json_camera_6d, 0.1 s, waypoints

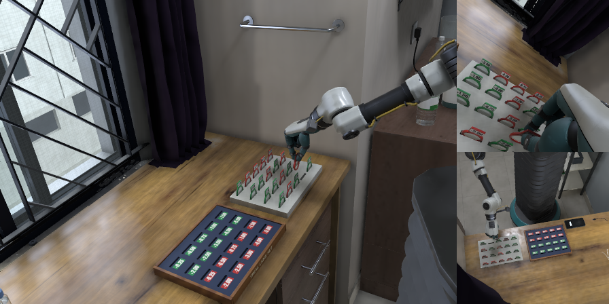R 201 12 1276, 3 84 54, -79 -31 53, 0, tips 15 38 124, 17 52 126, 6 43 66, -10 41 59, -22 40 54. Base. Camera 1531, -9 -86 -50
{"arm": {"position": [0.201, 0.012, 1.276], "rotation": [-0.615, 0.440, -0.655, -0.788, -0.309, 0.533], "gripper": 0.000, "thumb": [0.015, 0.038, 0.124], "index": [0.017, 0.052, 0.126], "middle": [0.006, 0.043, 0.066], "ring": [-0.010, 0.041, 0.059], "little": [-0.022, 0.040, 0.054]}, "base": [0.000, 0.000, 0.000]}

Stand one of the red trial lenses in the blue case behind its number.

{"arm": {"position": [0.149, 0.047, 1.219], "rotation": [-0.608, 0.437, -0.663, -0.793, -0.306, 0.527], "gripper": 0.000, "thumb": [0.015, 0.043, 0.123], "index": [0.018, 0.046, 0.124], "middle": [0.006, 0.043, 0.066], "ring": [-0.010, 0.040, 0.060], "little": [-0.021, 0.040, 0.054]}, "base": [0.000, -0.001, 0.000]}
